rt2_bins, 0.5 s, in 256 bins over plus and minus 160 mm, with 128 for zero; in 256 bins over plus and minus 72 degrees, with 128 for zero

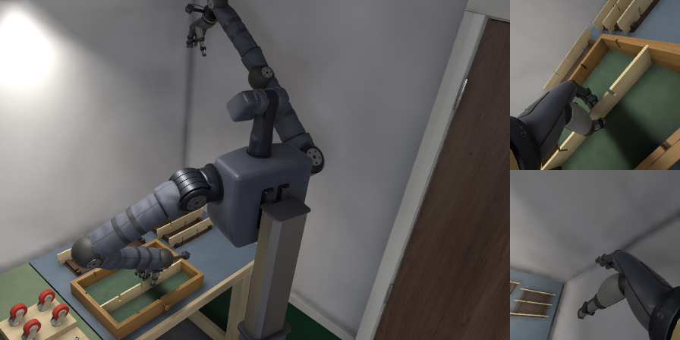R 629 -85 815, 0 0 -100, 100 0 0, 96, tips 15 -12 123, 21 106 124, 4 106 125, -13 107 122, -28 104 102. L 284 252 50, 2 9 -100, -100 2 -2, 26, tips 17 -26 125, 21 -67 127, 5 -66 125, -9 -33 67, -20 -33 62. Base. Camera -925 786 1301, 68 -55 -49, -56 -82 12

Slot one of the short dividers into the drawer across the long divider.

0 128 128 128 128 128 128 0 128 128 128 128 128 128 128 128 128 128 128 128 128 128 128 127 128 136 128 128 128 189 128 128 128 128 128 128 128 128 128 128 128 128 128 128 128 128 128 128
